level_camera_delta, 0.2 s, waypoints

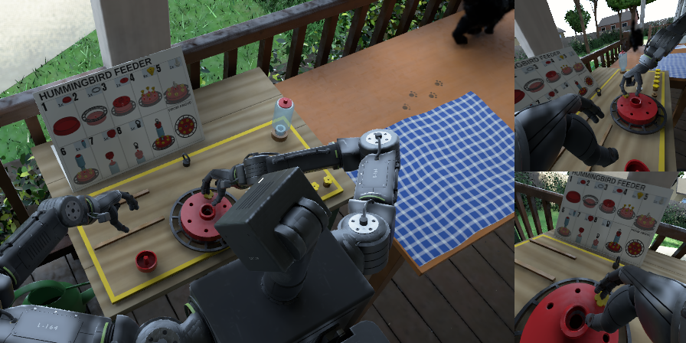R -27 1200 778, -33 89 -31, -51 11 86, 33, tips 12 17 104, 20 62 105, 6 62 105, -9 34 55, -18 33 48. L -215 1107 648, 49 87 -7, -15 0 -99, 50, tips 13 -8 104, 20 -71 105, 5 -70 105, -8 -34 55, -18 -33 50. Base. Camera 1281, 7 81 59, 100 -8 0

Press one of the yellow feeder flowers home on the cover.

R499516497499499499501t500500500i500500500m500500501r500500500l500500501 L500500500500500500499t500500500i501500499m500500500r500500500l500500500 B500500500
